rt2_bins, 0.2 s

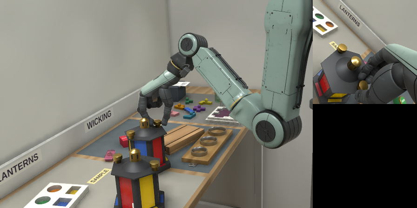R 476 130 141, 0 0 -100, 74 67 0, 24, tips 20 34 149, 30 75 150, 8 77 150, -13 49 80. Base. Camera -517 787 562, 80 -53 -29, -57 -82 -8

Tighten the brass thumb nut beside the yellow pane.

0 128 127 128 128 128 131 208 128 128 128 128 125 128 128 125 128 128 128 128 128 128 128
